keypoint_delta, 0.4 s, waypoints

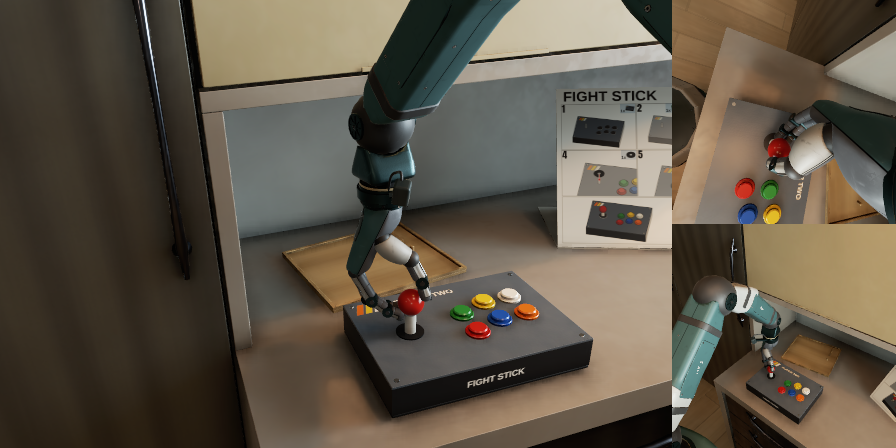R 78 417 651, 59 80 -12, -78 61 15, 27, tips 16 25 124, 24 67 125, 7 68 125. Camera 519, -2 42 91, 100 4 0

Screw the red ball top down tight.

R546500556385510378439492411t500510498i499494498m500496498
